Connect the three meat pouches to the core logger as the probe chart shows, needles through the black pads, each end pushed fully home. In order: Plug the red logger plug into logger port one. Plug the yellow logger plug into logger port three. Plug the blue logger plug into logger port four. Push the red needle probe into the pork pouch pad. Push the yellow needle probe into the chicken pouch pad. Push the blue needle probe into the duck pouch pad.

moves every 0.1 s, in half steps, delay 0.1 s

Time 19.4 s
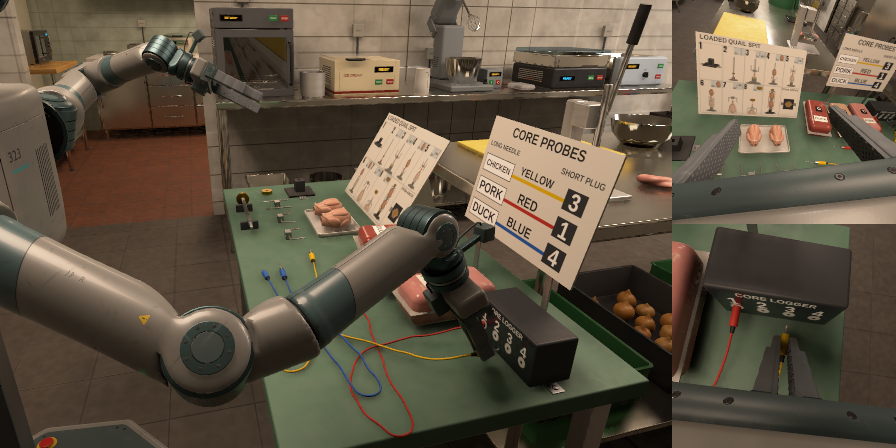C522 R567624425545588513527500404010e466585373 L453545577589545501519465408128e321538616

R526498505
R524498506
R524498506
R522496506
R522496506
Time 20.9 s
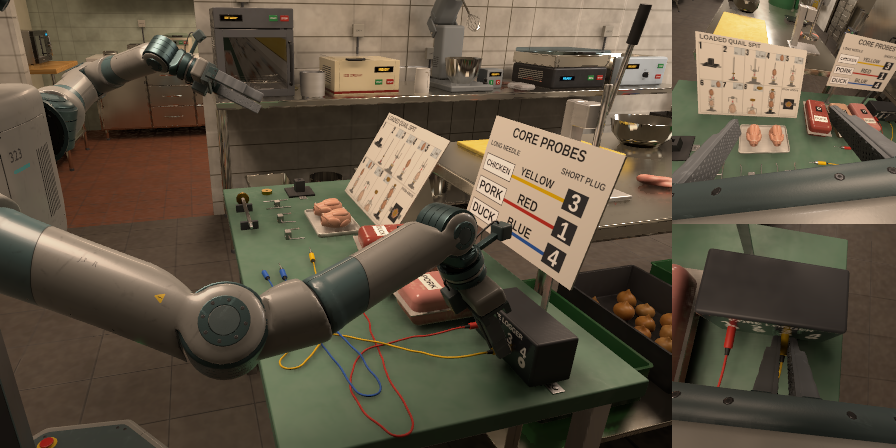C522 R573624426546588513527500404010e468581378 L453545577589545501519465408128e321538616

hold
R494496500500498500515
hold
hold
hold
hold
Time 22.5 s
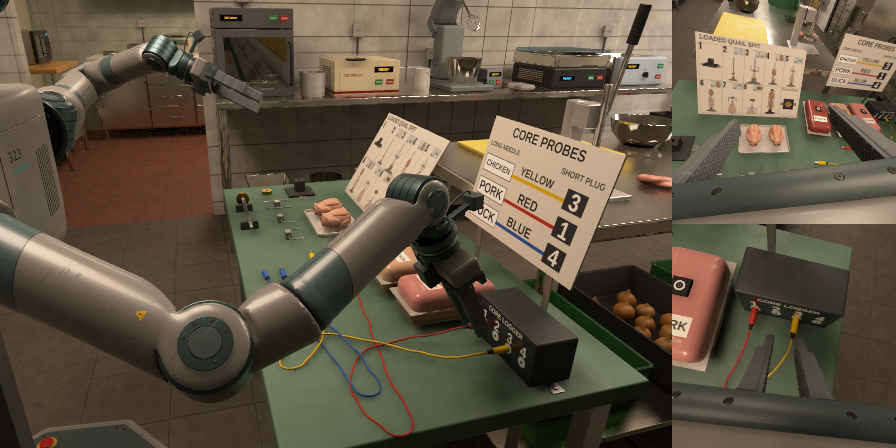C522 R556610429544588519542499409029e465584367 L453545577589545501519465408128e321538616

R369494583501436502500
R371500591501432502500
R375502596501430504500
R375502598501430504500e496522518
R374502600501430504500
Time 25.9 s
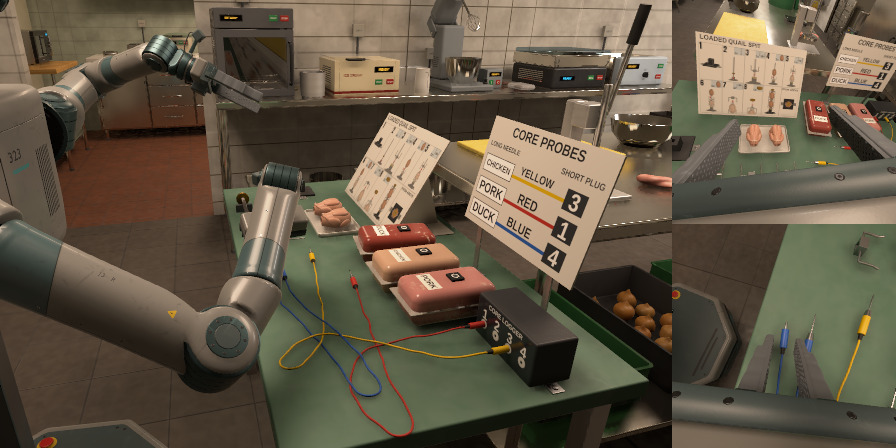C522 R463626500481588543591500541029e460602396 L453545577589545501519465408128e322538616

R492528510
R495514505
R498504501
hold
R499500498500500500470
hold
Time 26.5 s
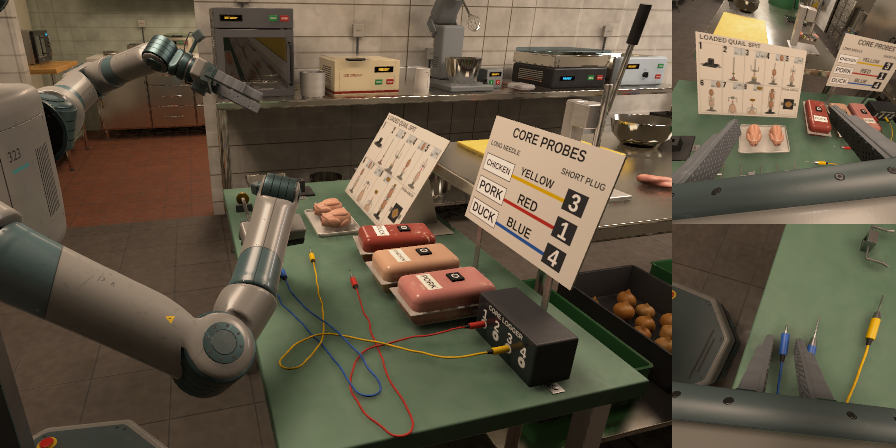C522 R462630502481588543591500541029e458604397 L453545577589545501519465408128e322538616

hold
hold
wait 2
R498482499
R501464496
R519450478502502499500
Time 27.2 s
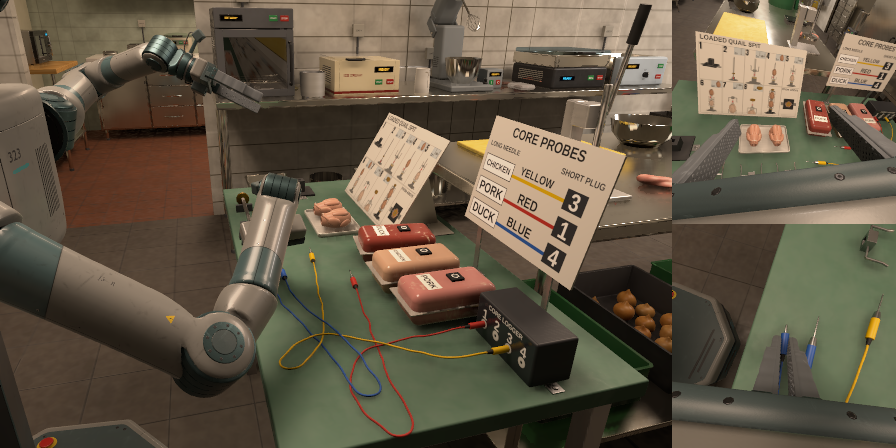C522 R462629502481588543591500541010e459603397 L453545577589545501519465408128e322538616

R541448454500508500500
R570450423500524500500
R591452399500540500500
R601456384500554500500e498486401
R604460377500562500500
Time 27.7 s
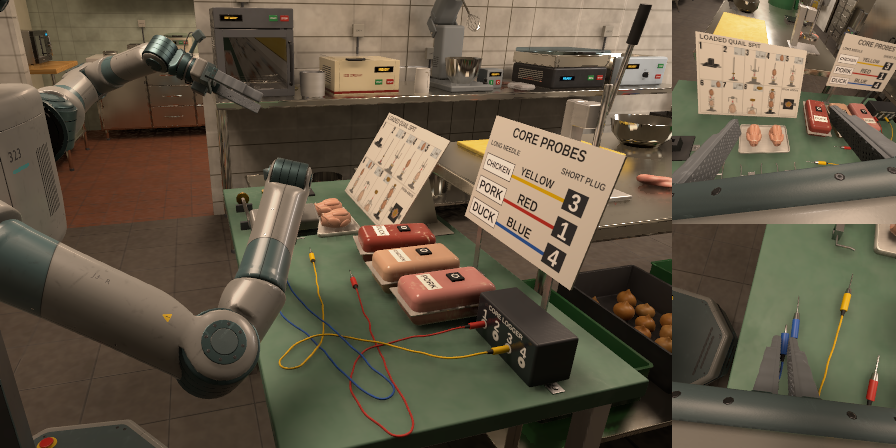C522 R476618488488588546597500525010e461597382 L453545577589545501519465408128e322538616

R603466375500566500500
R603470375500568500500
R604476372500568500500
R604480371499568498500
R606486372499568498500e480490435
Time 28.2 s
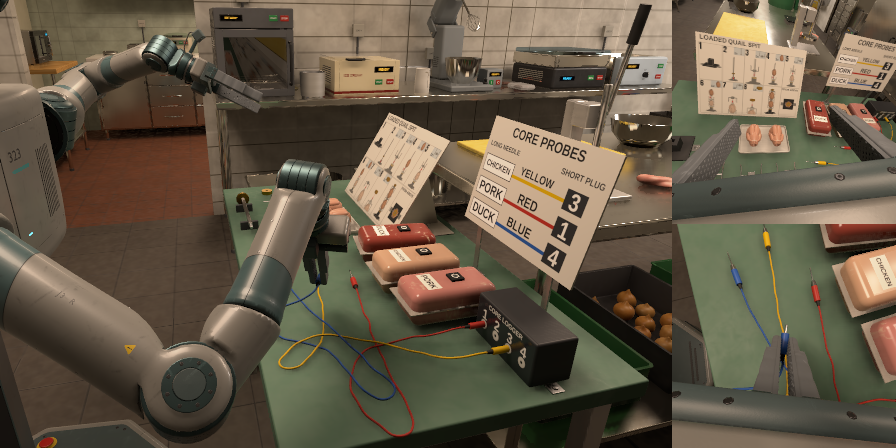C522 R499611460512588546597501474010e458594361 L453545577589545501519465408128e321538616

R609492373499568498500
R614502376500568500500
R619512379498568499500
R623522386498568499500
R625530394498568499500
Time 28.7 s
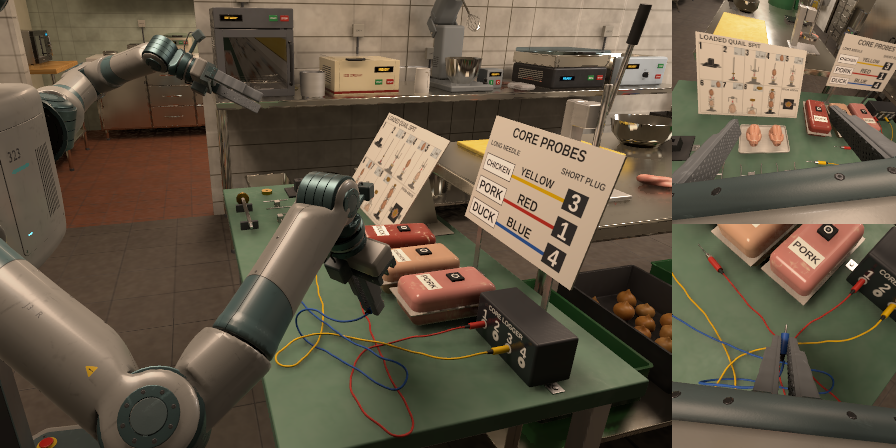C522 R525611433533588534570501429010e455592352 L453545577589545501519465408128e321538616

R630538405499568498500
R633546417499562498500
R631546440499548496500
R620542461497530497500
R593526485497516497500
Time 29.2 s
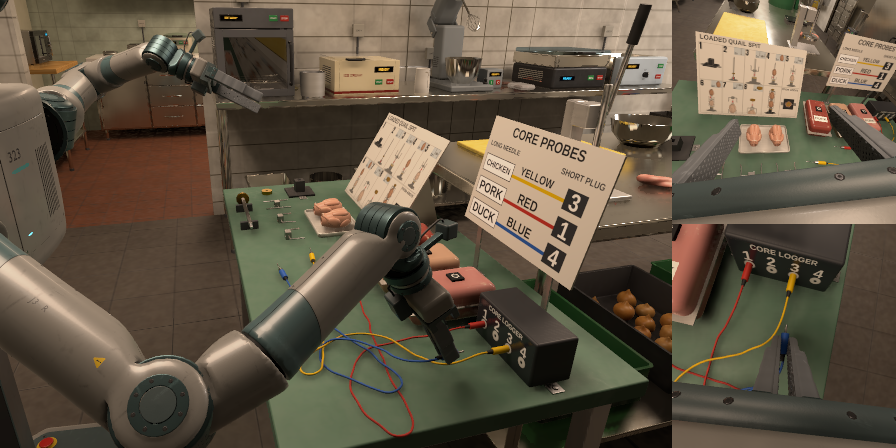C522 R554621414544588516532501405010e460589359 L453545577589545501519465408128e321538616

R564512499
R533502506
hold
hold
hold
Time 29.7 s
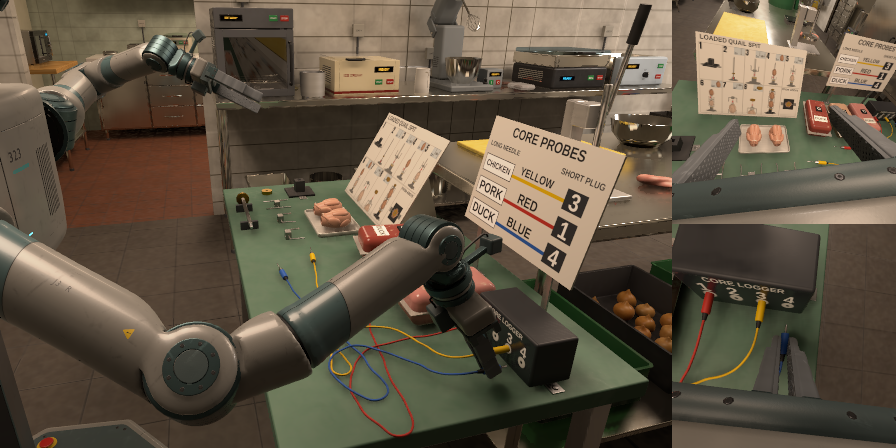C522 R565623414546588512527499404010e463586365 L453545577589545501519465408128e321538616

hold
hold
hold
R498498501
hold
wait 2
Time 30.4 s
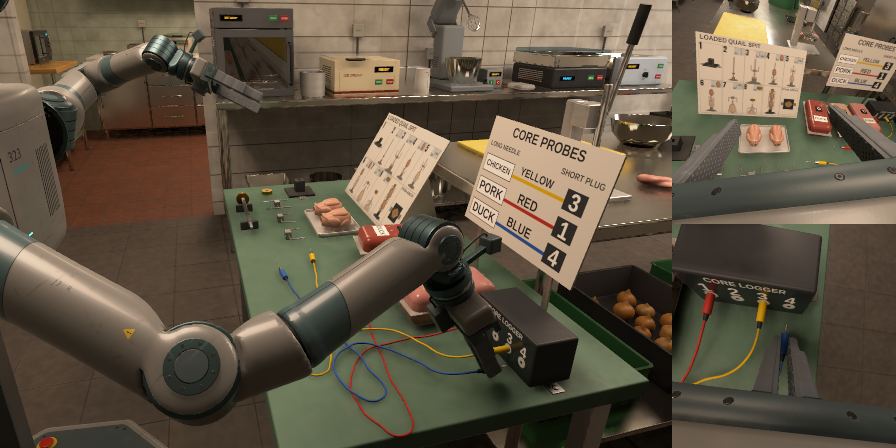C522 R565624414546588513528499404010e463587365 L453545577589545501519465408128e321538616

R509498502
R518498504
R525498508
R527498507
R526498505
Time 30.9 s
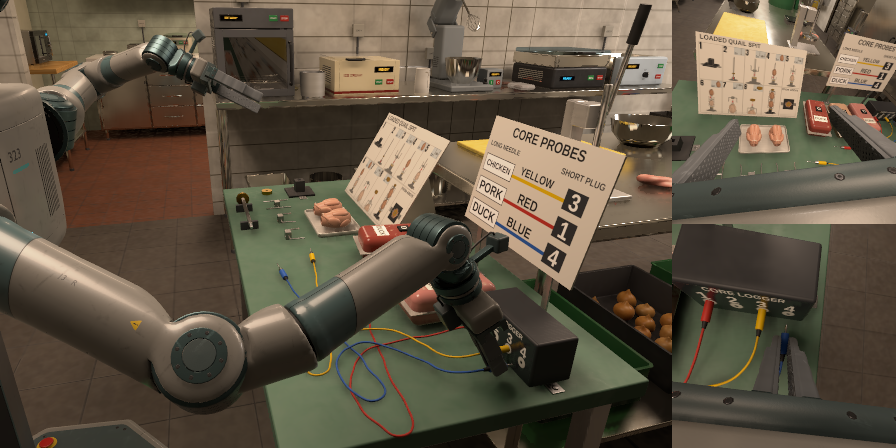C522 R569624415545588513528500404010e465584369 L453545577589545501519465408128e321538616

R524496506
R524496506
R522498506
R524498506
R522498506
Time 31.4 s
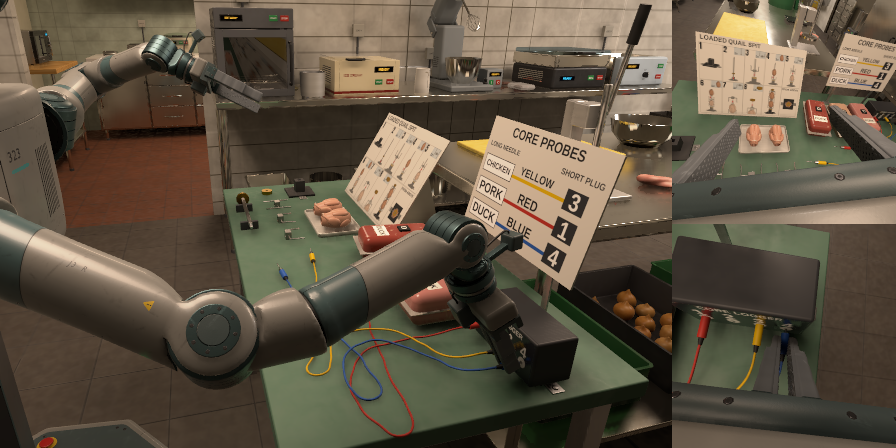C522 R574623417545589512528500404010e468580375 L452545577589545501519465408128e321538616

R520498505501500498500
hold
hold
hold
R502498499
R495498497
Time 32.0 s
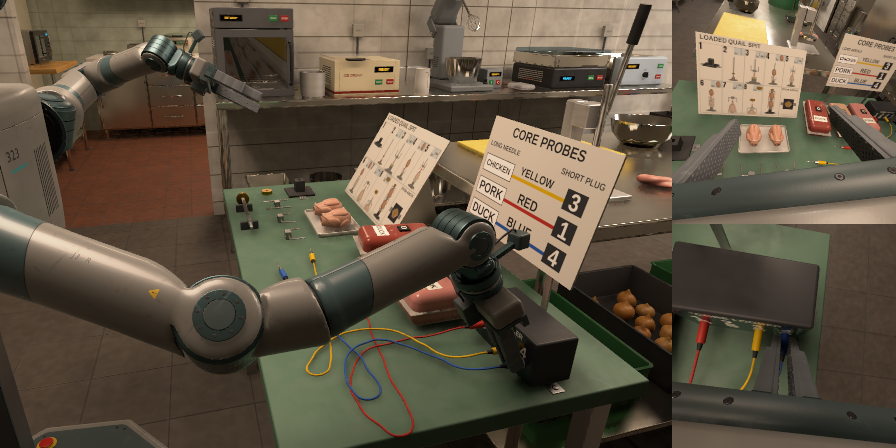C522 R575623417544589512528500404010e468579377 L452545577589545501519465408128e322538616

R493498498e491518488
Re496514499
hold
hold
hold
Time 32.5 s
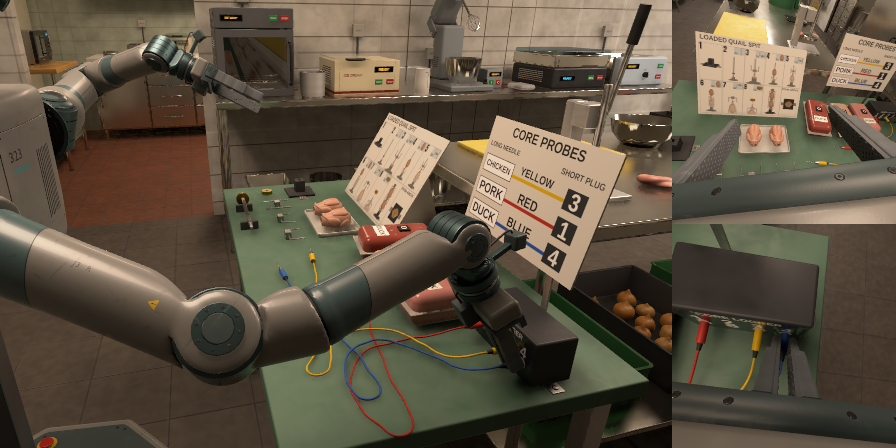C522 R575623417546588513527500404010e468581375 L453545577589545501519465408128e321538616

R496498499500500500516
hold
hold
hold
hold
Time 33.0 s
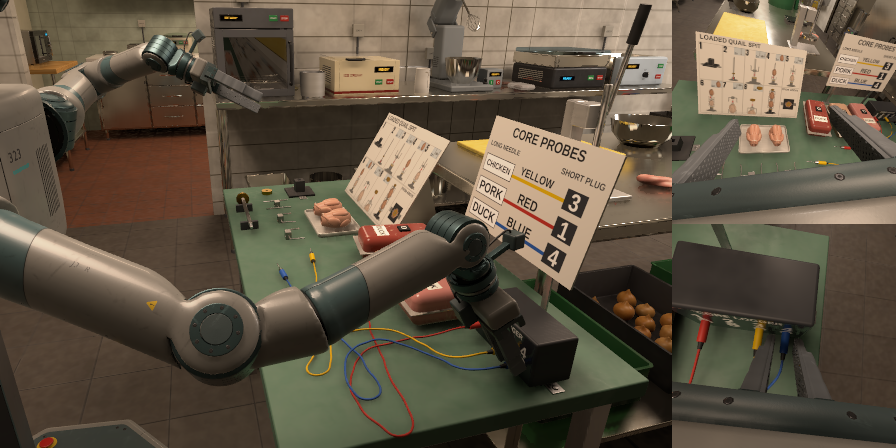C522 R575624417546588512527499404026e467581375 L453545577589545501519465408128e321538616

hold
R498498499
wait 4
R491482496500500500504
R480464495500498500500
R460434496502492499500
R441418505502484499500
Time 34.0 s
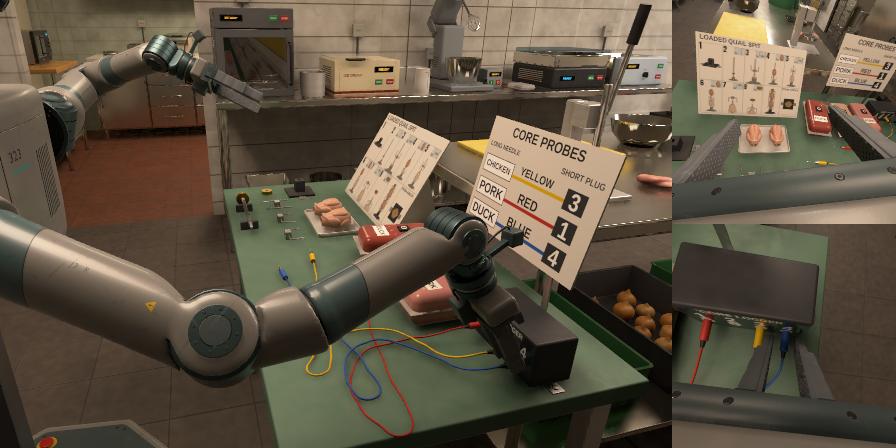C522 R573620417546588513528499404030e467581372 L453545577589545501519465408128e321538616

R420426534504466499500
R406448565506448498500
R395472588508436498500
R392486599508430498500
R392494608508428498500e488530501
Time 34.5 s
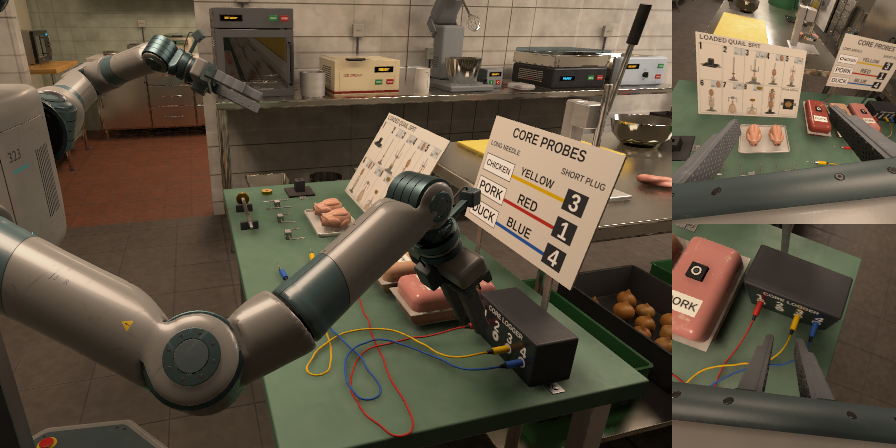C522 R554607428541586530557501418030e463584362 L453545577589545501519465408128e321538616

R391498612508426498500e492530515
R394502614508426498500
R396504615510426497500
R401508618510426497500
R406510621510426497500
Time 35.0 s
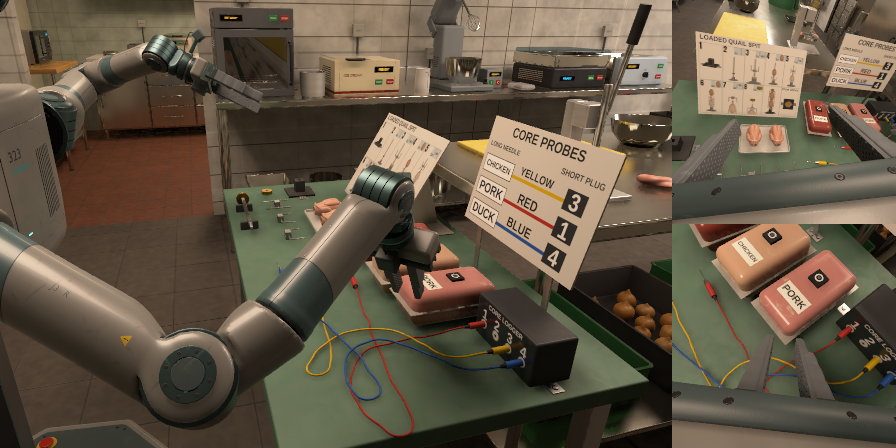C522 R531608453520583551592502461030e462589367 L453545577589545501519465408128e321538616

R415516624508428498500
R426522624508432498500e515508593
R446534616506446498500e511508596
R465542601506464498500e505512588
R480542572504482499500
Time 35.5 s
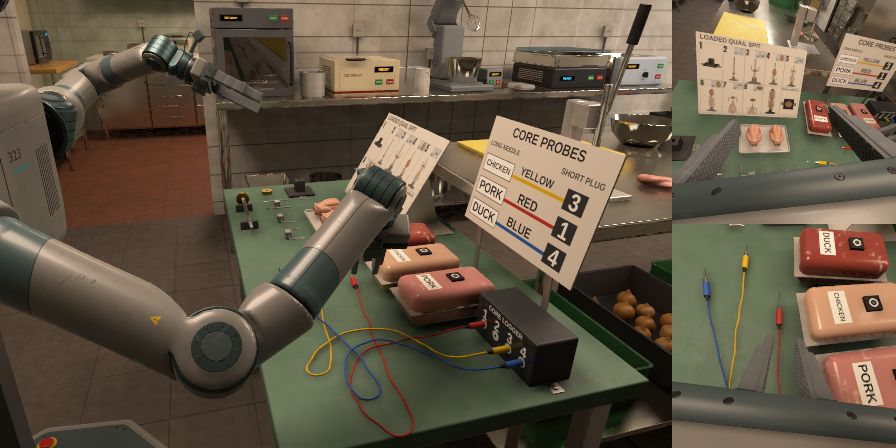C522 R515613480493580559600501510030e465591386 L453545577589545501519465408128e321538616

R489534542502492499500
R495520518
hold
hold
hold
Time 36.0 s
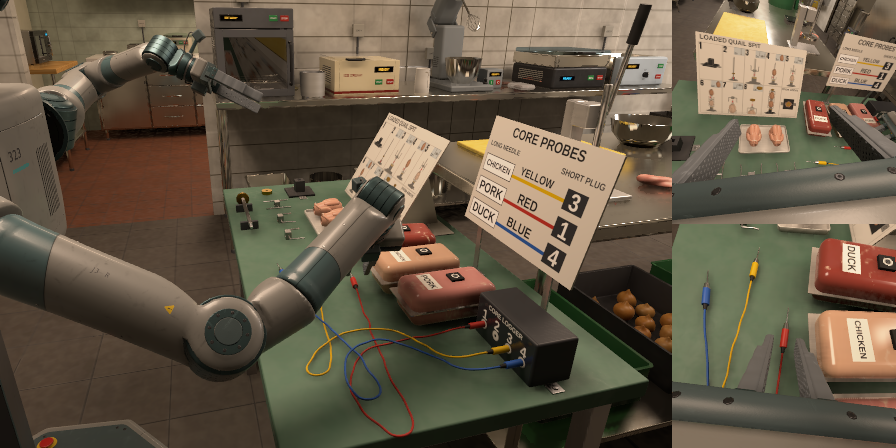C522 R513619488490580559599501516030e464593390 L453545577589545501519465408128e321538616

hold
hold
R499496496
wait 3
R497508505
R497520513499502498500
R496534522
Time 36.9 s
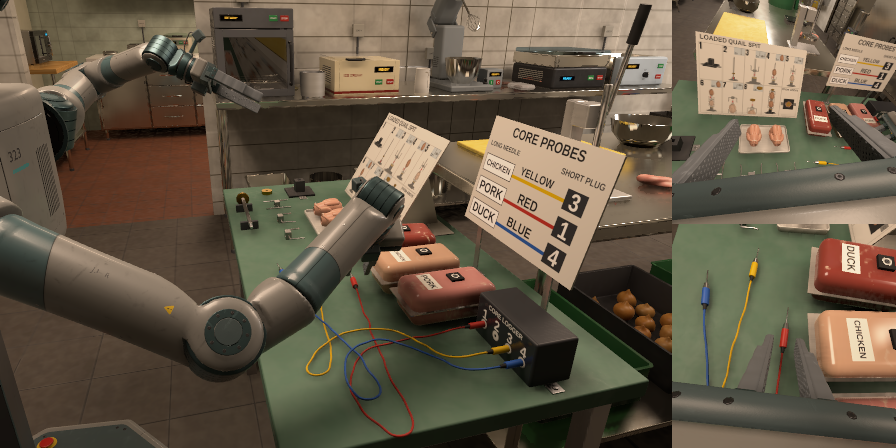C522 R513620489490580559599501515030e464594391 L453545577589545501519465408128e321538616

R495540528
R495540528
R495536526
R496524516
R498512507
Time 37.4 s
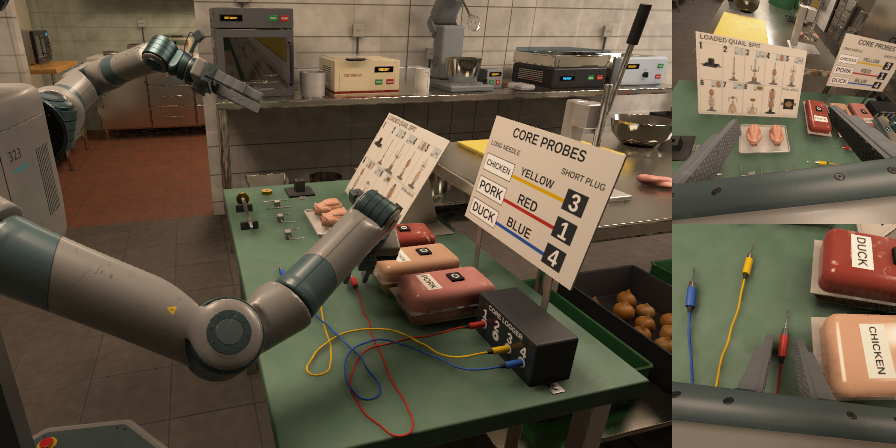C522 R513629495491580559599500515030e462597395 L453545577589545501519465408128e321538616

R498502501
hold
R498500499502500499470
hold
hold
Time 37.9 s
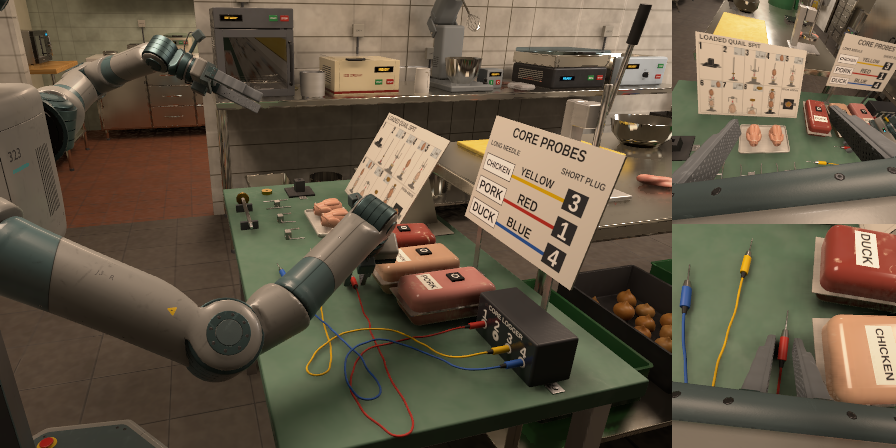C522 R513630495492580560599500514011e462597395 L453545577589545501519465408128e321538616

hold
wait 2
R498482499
R497462497498498499500
R494430487492490488500
R494412477483478476500e527444499
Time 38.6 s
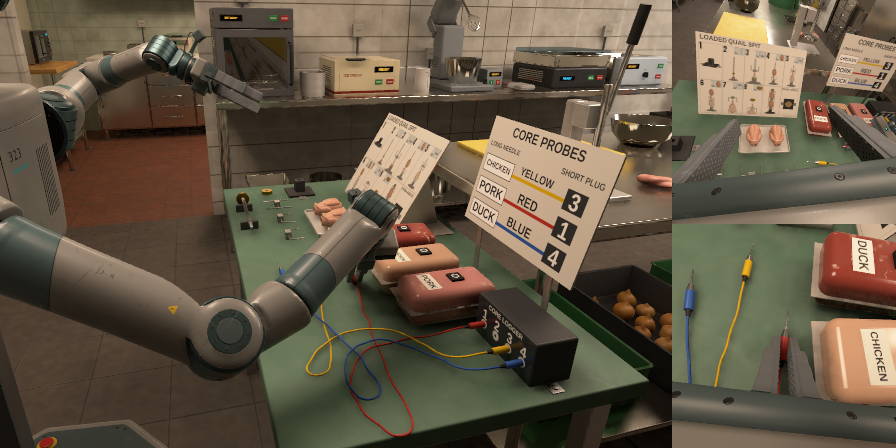C522 R512624495492581558599498516011e464594394 L453545577589545501519465408128e321538616

R504408468475464459500
R522416467466454449500
R541426468462448444500
R557434472462446442500
R567440472461446440500
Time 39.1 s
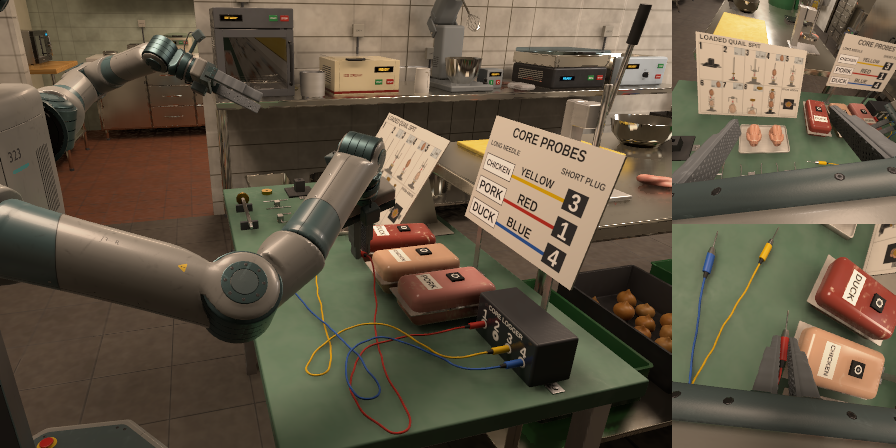C522 R518607489509592537581472552011e471575396 L453545577589545501519465408128e321538616

R574442474461446440500
R578444473461448440500
R580448474461448440500
R584452473463448440500
R586456473463446440500
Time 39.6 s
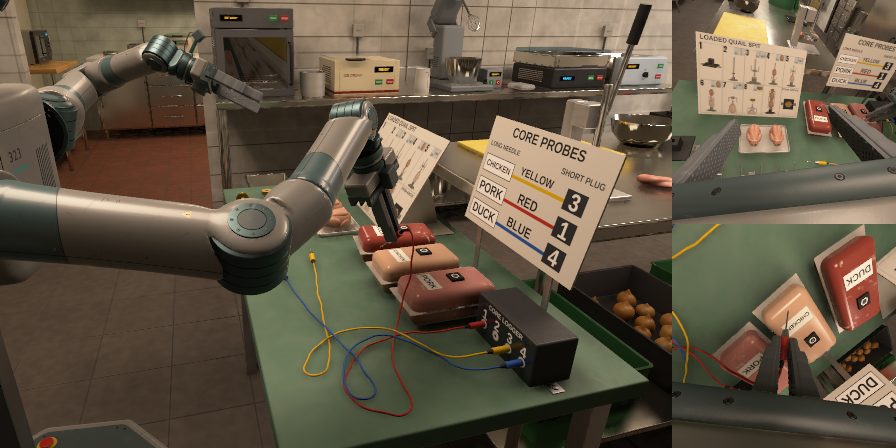C522 R536595483541589519536465587011e474559396 L453545577589545501519465408128e322538616

R585458471463446440500
R584464467461446440500e500488463
R583470463463448440500e500496452
R578480460466450443500e497504443
R567500457473460455500e495512443
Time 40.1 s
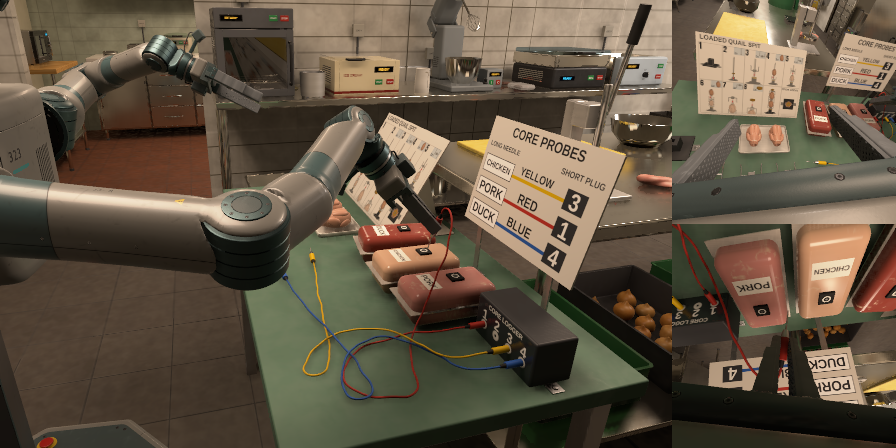C522 R555588476570569519485489598011e474556386 L453545577589545501519465408128e322538616

R550518455482472470500
R529532467490486484500
R510532485
R501522496
R498510499
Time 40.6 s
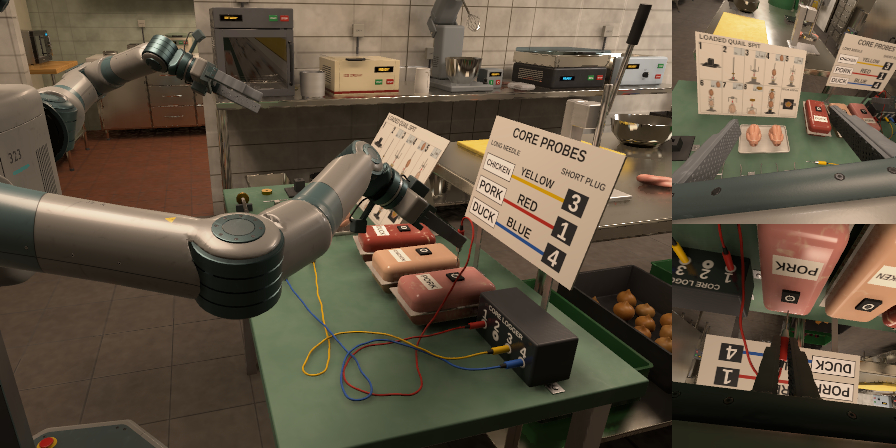C522 R562594471576561522472500596011e473560379 L453545577589545501519465408128e321538616

R498502499
hold
hold
hold
R498504499502500499500
R498512499
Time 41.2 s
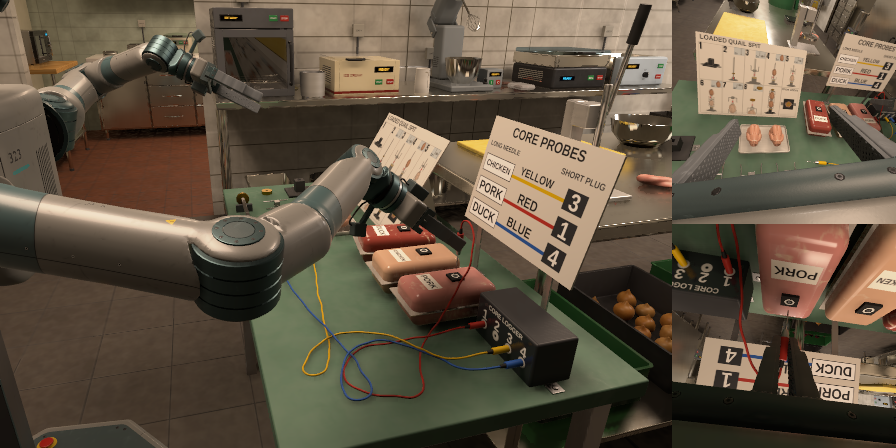C522 R562595471576561522472500596011e473560379 L453545577589545501519465408128e322538616

R497518497501500498500
R499518496
R499518496
R499516498
R498512499
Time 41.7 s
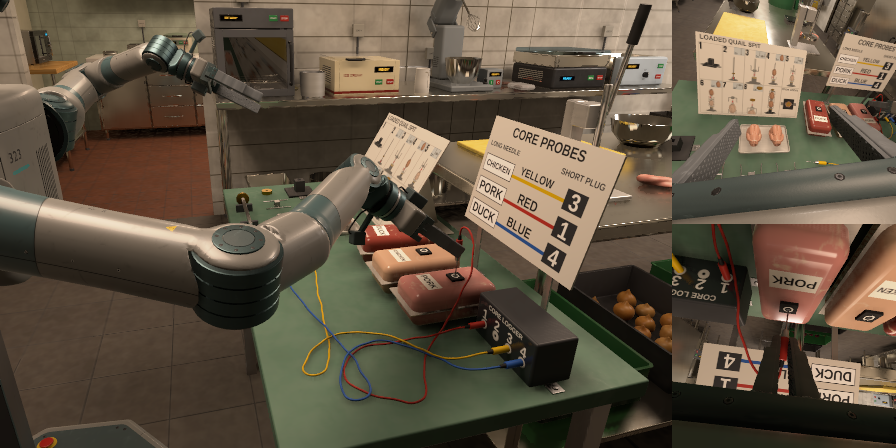C522 R562599471577560522472500596011e473563379 L453545577589545501519465408128e322538616

hold
hold
hold
R499510498
R499524498
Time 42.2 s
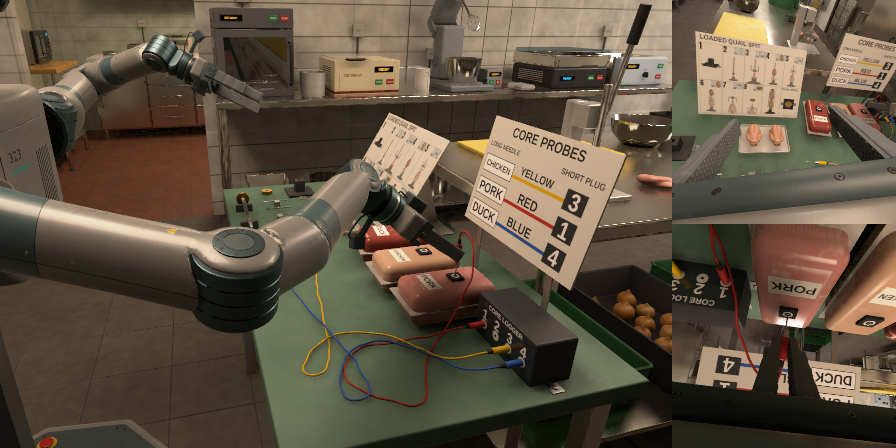C522 R562600471577560522472500596011e473564379 L453545577589545501519465408128e322538616

R499534498
R499538498
R499536498
R499534498
R499526498
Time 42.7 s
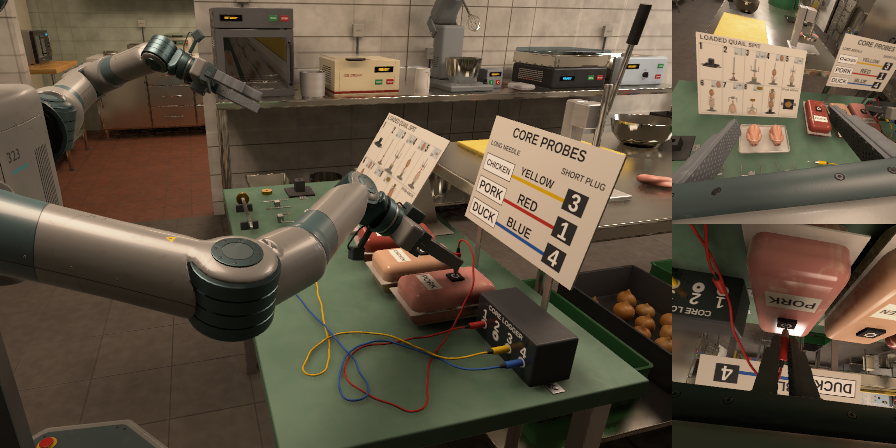C522 R562606471578559523472500596011e472567379 L453545577589545501519465408128e322538616

hold
hold
R497502497
R498496499
R498494499
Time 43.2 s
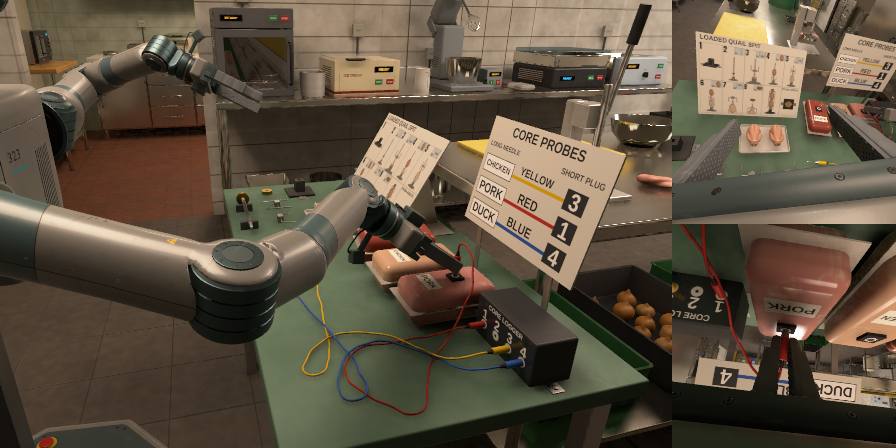C522 R562607471577559523472500596011e472567379 L453546577589545501519465408128e322538616

hold
hold
R497494497500500500515
hold
hold
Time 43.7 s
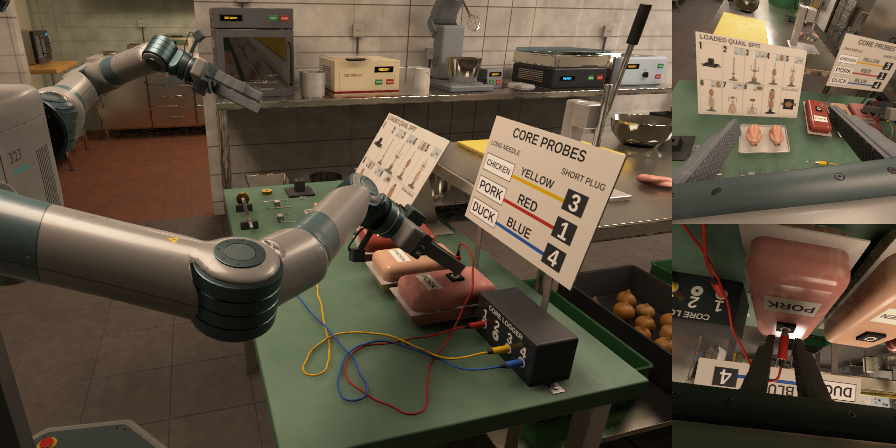C522 R562606471577560522472500596026e472567379 L453545577589545501519465408128e321538616

hold
hold
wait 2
R479494493502500499504
R457490487502500501500
R418484481503504505500
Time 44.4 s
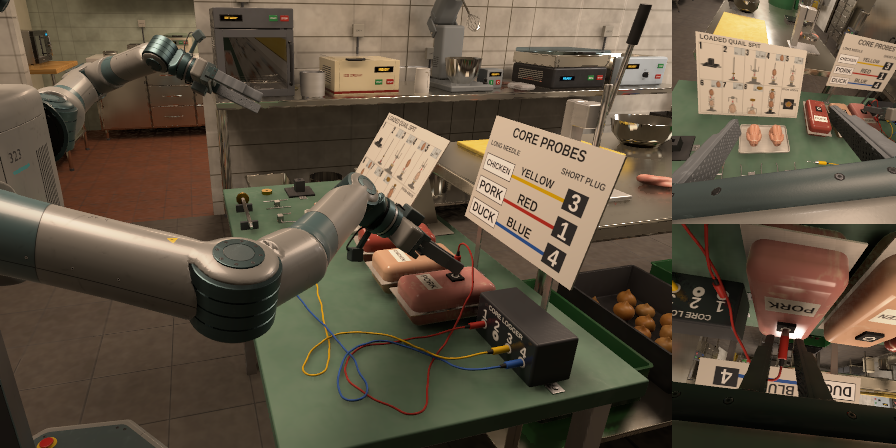C522 R559606470577560523472499596030e472567377 L453545577589545501519465408128e322538616

R390480478508510512500
R378486493518524528500e496510493
R383496513528540544500e503516532
R396508538536550557500e508518566
R406514552538554562500
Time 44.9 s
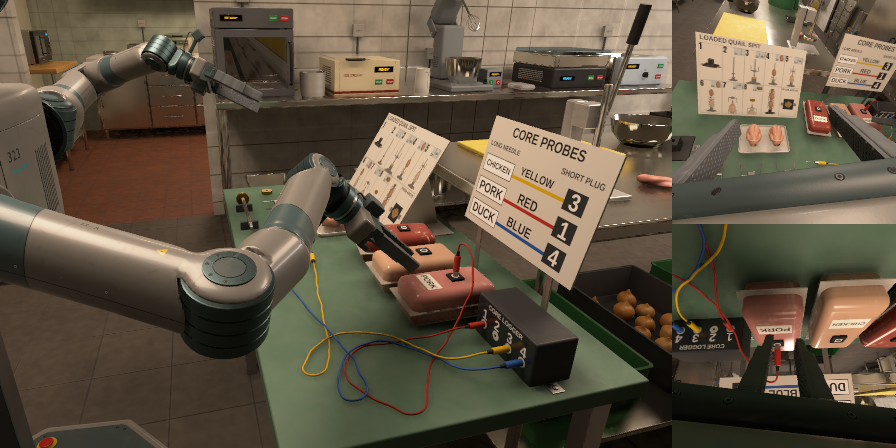C522 R535604470566573518495480598030e471569377 L453545577589545501519465408128e321538616

R415518562538556564500
R419520567538556562500
R424520572539554562500
R425520576539554562500
R428518577539554562500
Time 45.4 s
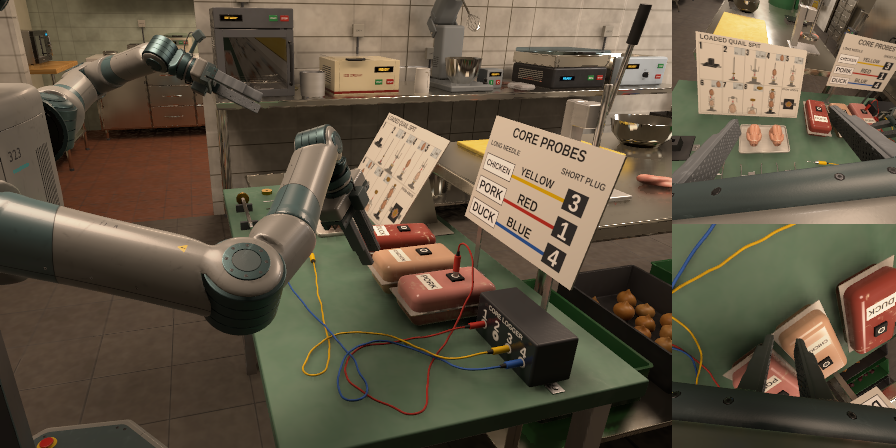C522 R518609486533592522549463579030e471575394 L453545577589545501519465408128e322538616

R426514578539554560500
R426514578539554560500e477560552
R425512576539554560500e472568543
R425512574541554559500e467578538
R425512574538552558500
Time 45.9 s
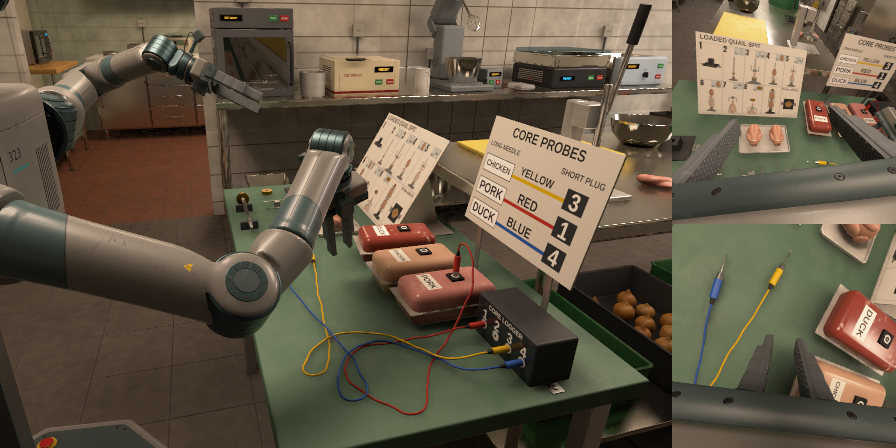C522 R502612503502590543589479539030e466587405 L453545577589545501519465408128e322538616

R427518574534544551500
R431524568525534539500
R452530554516522523500
R474528536
R490520517
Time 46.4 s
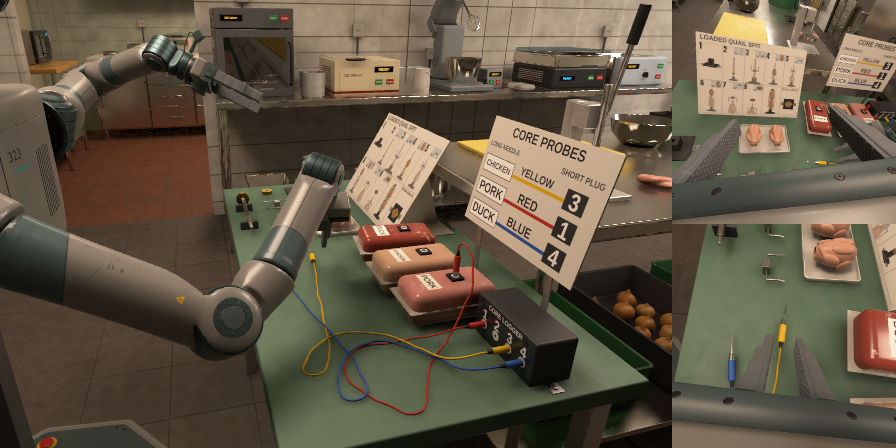C522 R489618517492580559599500514030e459601410 L453545577589545501519465408128e322538616

hold
R498502501
hold
hold
hold
